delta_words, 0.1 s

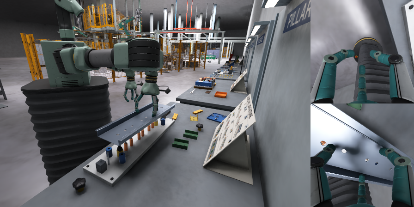R -33 294 719, -9 99 -14, -54 -16 -83, 110, tips 0 -77 146, 49 27 149, -49 27 149. L -183 360 1123, 0 100 1, 87 0 -49, 44, tips 0 30 147, 26 -15 147, -26 -15 147. Base. Camera 492, 0 33 94, 100 -1 0

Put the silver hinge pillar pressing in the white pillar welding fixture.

R left 20 down 14 away 56 tipnear 1 ccw 3 tipleft 1 open 32t500499500i557517473m443515473 L right 0 open 1t500500500i500500500m500500500 B500500500
